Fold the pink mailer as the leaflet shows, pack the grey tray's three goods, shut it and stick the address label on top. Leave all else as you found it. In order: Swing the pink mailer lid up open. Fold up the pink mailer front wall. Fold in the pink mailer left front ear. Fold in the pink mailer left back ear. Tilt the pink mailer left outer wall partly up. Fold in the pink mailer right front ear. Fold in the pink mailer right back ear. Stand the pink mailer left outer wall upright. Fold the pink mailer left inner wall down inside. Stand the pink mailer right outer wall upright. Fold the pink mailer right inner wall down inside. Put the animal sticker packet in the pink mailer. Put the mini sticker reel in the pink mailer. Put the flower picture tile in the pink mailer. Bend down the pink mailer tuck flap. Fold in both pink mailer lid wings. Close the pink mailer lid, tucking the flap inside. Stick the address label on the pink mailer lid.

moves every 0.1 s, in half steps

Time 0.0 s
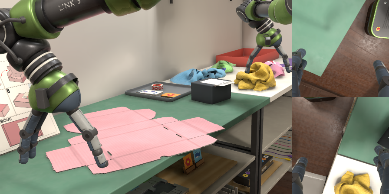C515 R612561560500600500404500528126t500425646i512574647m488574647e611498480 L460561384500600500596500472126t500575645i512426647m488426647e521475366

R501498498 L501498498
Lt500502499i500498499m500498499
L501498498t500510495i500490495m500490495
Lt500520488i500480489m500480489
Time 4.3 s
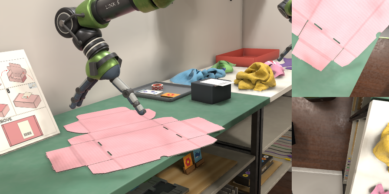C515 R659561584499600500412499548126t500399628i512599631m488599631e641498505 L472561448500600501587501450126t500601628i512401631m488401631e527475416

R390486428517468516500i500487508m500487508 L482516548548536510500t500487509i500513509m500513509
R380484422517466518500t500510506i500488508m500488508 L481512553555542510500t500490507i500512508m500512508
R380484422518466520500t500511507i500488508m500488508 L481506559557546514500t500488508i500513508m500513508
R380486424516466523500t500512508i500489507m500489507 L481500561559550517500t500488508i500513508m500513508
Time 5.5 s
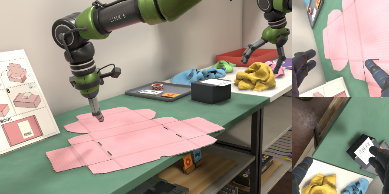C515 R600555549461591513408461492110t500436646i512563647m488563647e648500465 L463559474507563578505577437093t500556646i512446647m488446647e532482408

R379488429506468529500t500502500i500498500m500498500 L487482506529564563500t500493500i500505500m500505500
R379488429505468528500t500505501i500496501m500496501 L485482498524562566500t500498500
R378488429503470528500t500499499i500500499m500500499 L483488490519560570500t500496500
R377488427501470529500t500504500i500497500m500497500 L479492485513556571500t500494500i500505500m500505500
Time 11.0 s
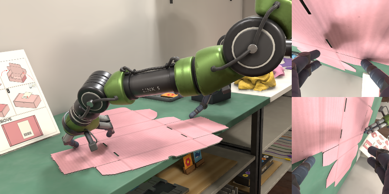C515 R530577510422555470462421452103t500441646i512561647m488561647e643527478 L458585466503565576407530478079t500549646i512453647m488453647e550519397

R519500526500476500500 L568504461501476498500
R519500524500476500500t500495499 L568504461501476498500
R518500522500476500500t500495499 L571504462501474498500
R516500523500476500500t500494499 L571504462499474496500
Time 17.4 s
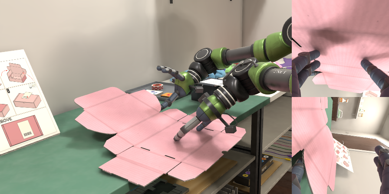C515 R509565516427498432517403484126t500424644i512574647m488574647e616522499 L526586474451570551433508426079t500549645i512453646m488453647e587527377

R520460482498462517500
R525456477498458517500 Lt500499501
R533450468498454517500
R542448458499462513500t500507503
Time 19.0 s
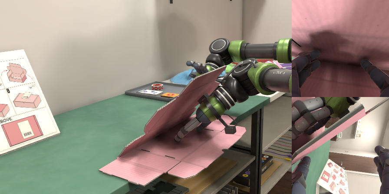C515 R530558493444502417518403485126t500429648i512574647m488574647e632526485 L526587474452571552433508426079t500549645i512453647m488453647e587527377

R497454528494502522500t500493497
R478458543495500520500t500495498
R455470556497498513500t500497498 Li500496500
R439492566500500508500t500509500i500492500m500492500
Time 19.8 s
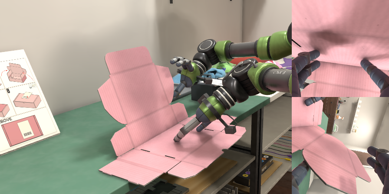C515 R518557511439498421525405483102t500440645i512559646m488559646e620523497 L526587474452571552433508426079t500549645i512453646m488453647e587527377

R499532542510534483500t500512501i500491501m500491501 Li500495500
R513520534512532482500t500519500i500486501m500486501
R532502527515526479500t500528499i500478501m500478501
R553494513516518475500t500517499i500486500m500486500
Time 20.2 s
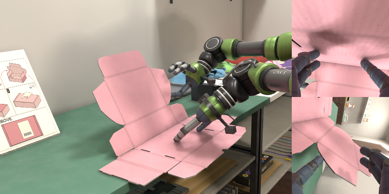C515 R520561517427510433511404474064t500461646i512543648m488543648e624525493 L526587474451571551433508426079t500549646i512452646m488453647e587527377

R567494495517512473500t500513499i500490500m500490500
R573506472516508469500t500521494i500479495m500479495
R571516450516504467500t500521493i500478495m500478495
R558520447513502472500t500496501i500497500m500497500
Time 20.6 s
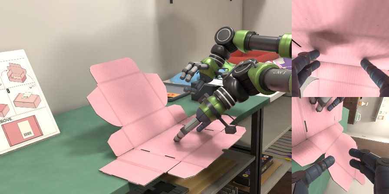C515 R531562513427529438493407465022t500483641i512522644m488522644e634526485 L526587474451571551433508426079t500549646i512452646m488453647e587527377

R536514464i500507502m500507502 Lt500499500
Li500495501
hold
R501500498
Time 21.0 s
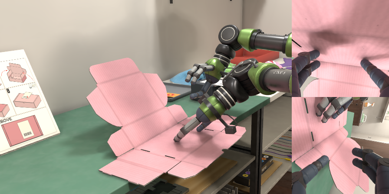C515 R534564510429534439488408462045t500468645i512531646m488531646e638527481 L526587474452571552433508426079t500549646i512452647m488453647e587527377

Rt500499500
hold
R500490500e500490500 L503504497e501490502
R500474500e500474500 L503486497e501474502
R500452500e500458500 L501466498t500499500i500496500e500458500
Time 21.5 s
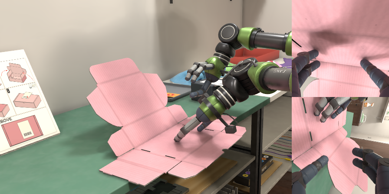C515 R534562510429534439488408462046t500468645i512531646m488531646e638526481 L526586473452571551433508426080t500548646i512449647m488453647e587525377

R502438499e500448500 L502442499i500500499e500448500
R503434497e500444500 L501434498t500501500i500503499e499444498
R503438497e500444500 L503436497e499444498
R501448498e498444501 L501450498i500502500e501444502
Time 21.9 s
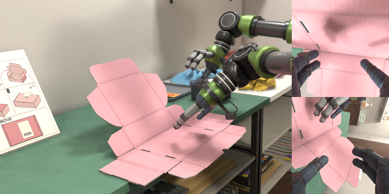C515 R535551510429534439488408462046t500468645i512531646m488531646e638517481 L526576473452571551433508426080t500549646i512451646m488453647e587517377

Re498454501 L502468499e499456504
R500484500 L500484500i500501500
hold
hold
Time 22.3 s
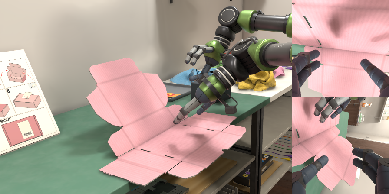C515 R534549510429534439488408462046t500468645i512531646m488531646e638511481 L526573474452571551433508426079t500549646i512452647m488453647e587511377

L501498498
hold
hold
R490520472510500485500t500506500i500494500m500494500 L510504468516488481500t500494500i500507500m500506500
R479542444523498471500t500512500i500488500m500488500 L521510439531476463500t500489500i500512500m500512500
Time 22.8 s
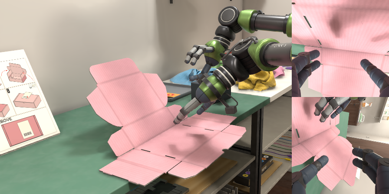C515 R534549509429536439487409462044t500469645i512530646m488530646e638511481 L527574473453571552434511426077t500548646i512453647m488454647e587511376

R469560421531496461500t500512500 L528516412544466447500t500489500i500512500m500512500
R465564414534496456500t500505500i500496500m500496500 L532518402548464440500t500488500i500512500m500512500
R465564414536496455500t500506498i500495499m500495499 L533518400548462440500t500488500i500512500m500512500
R465562414536496455500t500503500i500497500m500497500 L534518402548462440500t500498500i500501500m500501500
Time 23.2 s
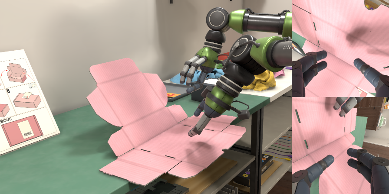C515 R529560496442561446468422446024t500479645i512521646m488521646e634511482 L531577458465570562458547422048t500533646i512468647m488468647e595509363

R465562416534496458500t500505498i500496499m500496499 L537516405548462440500t500492498i500506499m500506499
R466560420532496458500t500513495i500490497m500490497 L537516407550462439500t500496500i500504500m500504500
R476542442523498471500t500501500i500499500m500499500 L538514409548462440500t500495500m500505500
Rt500505499i500495499m500495499 L535514414547464444500t500498500i500501500m500502500
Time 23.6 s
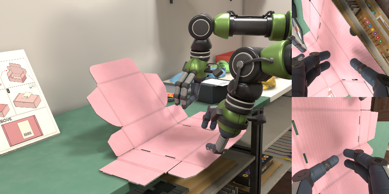C515 R524570484459581458454442433007t500489642i512513645m488513645e623510482 L537580443473563573495574433037t500527645i512473646m488473647e612504358

R499508488504500493500t500495503i500502502m500502502 L525508439537474459500t500489497i500508498m500509498
Rt500503500i500497500m500497500 L516502467t500497500i500502500m500502500
R502500499t500495502i500503501m500503501 Lt500502501m500500501
L503500497501498498500m500497501
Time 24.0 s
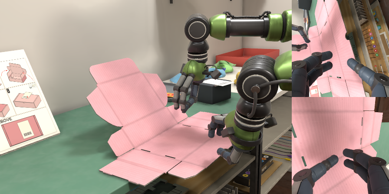C515 R523571483462583459452445432009t500487644i512513646m488513646e622510482 L540580436475556579516583447029t500523645i512476646m488477646e622502364

Ri500503501m500503501
Lt500501500
hold
R501514496 L501512498
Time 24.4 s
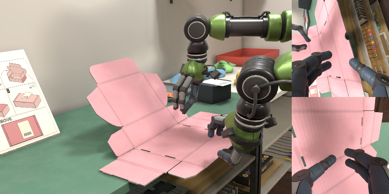C515 R523571483462583459452445432016t500483645i512516647m488516647e621510482 L540581436475556579517583447033t500526646i512475646m488475647e622502364

R495544489501500502500 L501540496
R491570484 L490556503
R490578484 L468548519
R493572488 L456528530
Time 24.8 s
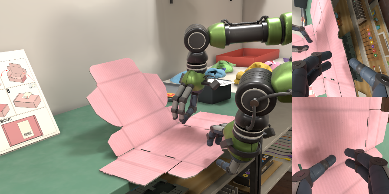C515 R522580481461583459452444432016t500483645i512516647m488516647e619509482 L539587436475556579516583447033t500526646i512475646m488475647e619504366

R494560493 L465512526
R499544496 L483490515498504499500
R501524498 L495460505493512496500
Rt500494503 L492432508491516496500
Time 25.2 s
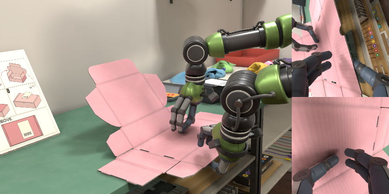C515 R521587480461583460452444432010t500489642i512516647m488516647e617509482 L534587439477557579516582445034t500527646i512475646m488475647e614506368

Rt500491504 L479418516491514498500
Rt500489505 L465420526
Rt500486506 L450432538t500495499
Rt500483506 L438450548t500492499
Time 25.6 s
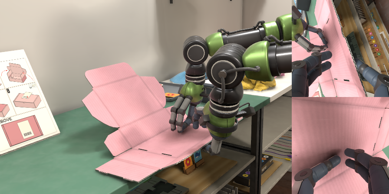C515 R520587481460583460453444432008t500492642i512516647m488516647e617509482 L530576442482561578514580441040t500533646i512475646m488475647e611507369

Rt500482507 L428470557t500490498
Rt500481506 L429492558500502500500t500489498
Rt500480506 L434512555493506498500t500488498
Rt500479506 L458512538494508500500t500493498i500496500m500496500
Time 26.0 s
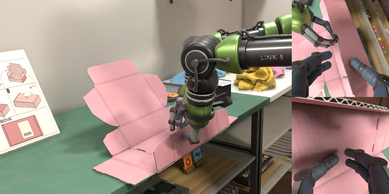C515 R520587480460582460453444432010t500489643i512516647m488516647e617509482 L520573450484562577514579440035t500528646i512475646m488475647e600510375

Rt500478506 L498492507498506501500
Rt500477506 L536478472505506503500t500503500i500492500m500492500
Rt500476506 L558480445509510502500t500506500
Rt500475506 L551496428511516501500t500508501
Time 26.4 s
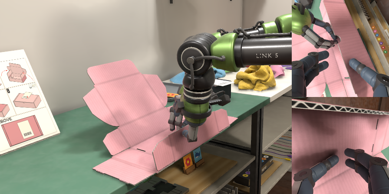C515 R520587480460582460453444432011t500488644i512516647m488516647e617509482 L522572449487561578511579439041t500527645i512469647m488469647e602510374

Rt500474506 L524516419509522502500t500508501
Rt500473505 L491532413507524502500
Rt500472505 L468542411506526500500
Rt500472505 L455544411504526501500t500501500
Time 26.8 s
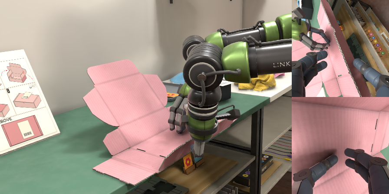C515 R520586480460582460453444432013t500486644i512516647m488516647e617509482 L523575435496558582503582443050t500534645i512467646m488467647e606509378

Rt500471505 L447544411504526499500
Rt500471505 L455538423502522499500
Rt500470505 L470524450
Rt500469505
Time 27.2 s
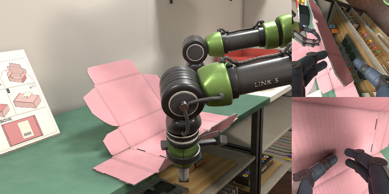C515 R520586480460582459453444432013t500486645i512516647m488516647e617509482 L516582422507555583496583445051t500535645i512467646m488467647e595511383

Rt500469505
Rt500468505
hold
Rt500467504
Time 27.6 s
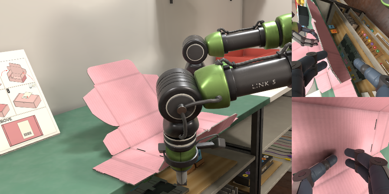C515 R520586480460582459453444432014t500485645i512516647m488516647e617509482 L515582421508556583495583444051t500535645i512467646m488467647e594511383

Rt500466504
L501500502
Rt500466504 L499500504
Rt500466504
Rt500466504
L501500502
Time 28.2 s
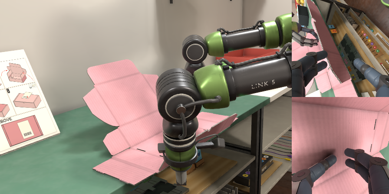C515 R519586479460582459453443432015t500484645i512516647m488516647e617509482 L515582422508556583495583444051t500535645i512467646m488467647e594511383

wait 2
L488492501502506499500
L476486502502510499500
Rt500466504 L465488509499512502500
L466494519493512504500
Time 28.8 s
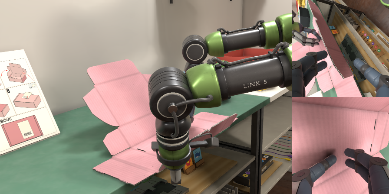C515 R519586479460582459453443432015t500484645i512516647m488516647e617509482 L512581422511555583493583445051t500535645i512467646m488467647e590511383

L467492538489512505500
L466484552487512506500
L468474558490512501500
L467466556493514498500
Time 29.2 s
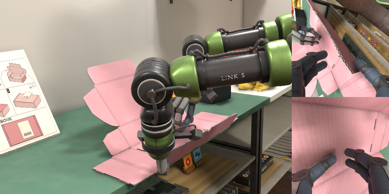C515 R519586479460582459453444432015t500484645i512516647m488516647e617509482 L507579428515561578487580441051t500535645i512467646m488467647e584511383

L477464560497514495500
L487466566497516495500t500499500
L502472570498516492500
L517478570498516492500t500498500
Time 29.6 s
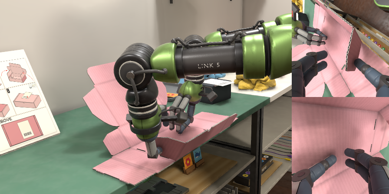C515 R519586479460582459453444432015t500484645i512516647m488516647e617509482 L504574438523562575485579440052t500536646i512467646m488467647e576511386

L530486566498516492500
L543496559498516492500
L552506548496516493500t500498500
L560514538496516493500t500498500
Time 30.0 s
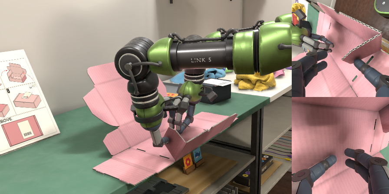C515 R519586479460582459453444432015t500484645i512516647m488516647e617509482 L510572448532562572483578440051t500535646i512467646m488467647e574511387

L566522524496516493500
L559524511498514494500
L518508499499508496500
L471488491502498499500
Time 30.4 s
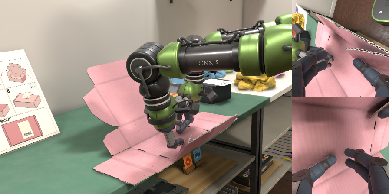C515 R519586479460582459453443432015t500484645i512516647m488516647e617509482 L519576450540562568481578440049t500533646i512467646m488467647e577511387

L438474484503492503500
L430474477502492508500
L443484466503504512500t500501500
L460492459502516516500
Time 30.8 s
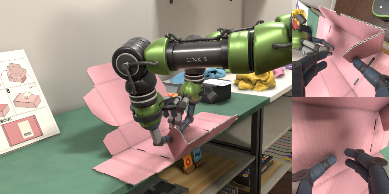C515 R519586479460582459453443432015t500484645i512516647m488516647e617509482 L509572447536562570480578441049t500533646i512467646m488467647e572510388

L470498456503524520500
L471500462503528520500t500501500
L462504473505530519500
L450508484505530519500
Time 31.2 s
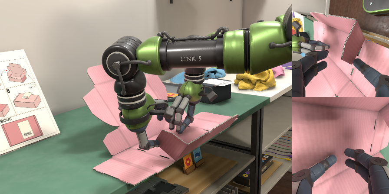C515 R519586479460582459453443432015t500484645i512516647m488516647e617509482 L503572440539564566464577447050t500534645i512467646m488467647e569510388

L434510495507530519500
L424512504508530521500
L418512510508528521500
L419512513508528521500
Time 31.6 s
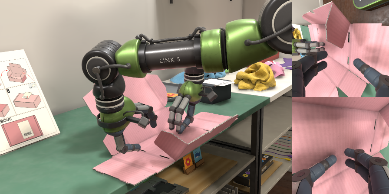C515 R519586479460582459453444432015t500484645i512516647m488516647e617509482 L492574439543566562448574458050t500534645i512467646m488467647e559507390

L424510516508528521500
L427508520508528523500
L433508522508526523500
L438512525508526523500
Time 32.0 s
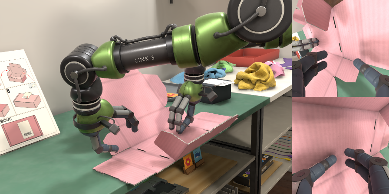C515 R519586479460582459453444432015t500484645i512516647m488516647e617509482 L480576442545568558434569471050t500534645i512467646m488467647e547503394

L450524530510526522500
L461536539510526522500
L474544548511526520500
L490542555509526518500
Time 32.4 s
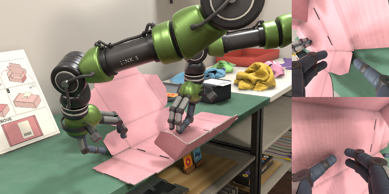C515 R519586479460582459453444432015t500484645i512516647m488516647e617509482 L472581447546570555423562486050t500534645i512467646m488467647e537497397

L517520547505526511500
L543494530499522502500
L562470506495516497500
L569452488
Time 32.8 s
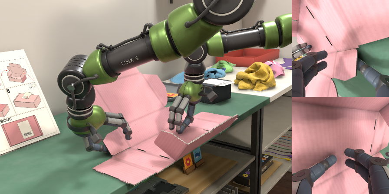C515 R519586480460582459453444432015t500484645i512516647m488516647e617509482 L477582453550571550420559497050t500534645i512467646m488467647e537497400

L574446489
L579450500
L581460524
L578474543t500498500
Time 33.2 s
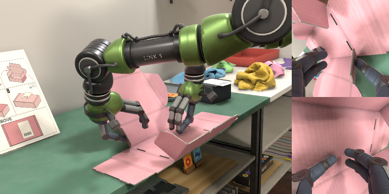C515 R519586479460582459453444432015t500484645i512516647m488516647e617509482 L488574452551571548420559497052t500536646i512467646m488467647e553505396

L567490563
L551508575
L530524583t500498500
L514532575
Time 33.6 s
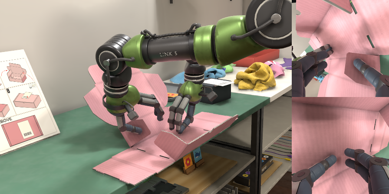C515 R519586479460582459453443432015t500484645i512516647m488516647e617509482 L497574463551571548420560497050t500535646i512467646m488467647e558506398

L503514534499496498500t500498500
L496488486497494497500
L490472447497490497500
L483470430495488495500t500501499
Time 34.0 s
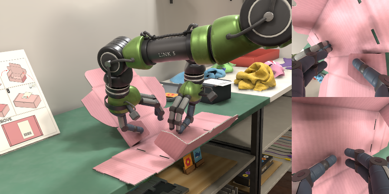C515 R519586480460582459453443432015t500484645i512516647m488516647e617509482 L497575464551571549421561495048t500533646i512467646m488467647e557506398

L467482432494486491500
L451492441493482488500t500502500
L434502455491476482500
L428508463490470478500
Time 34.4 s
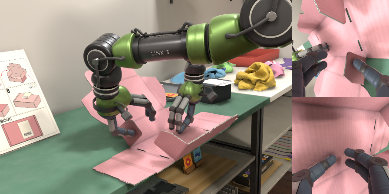C515 R519586479460582459453443432015t500484645i512516647m488516647e617509482 L490573454551569552426565485050t500534645i512467646m488467647e553505396

L441508458492470477500
L464506443494474479500
L489504428495478483500
L505502418498480484500
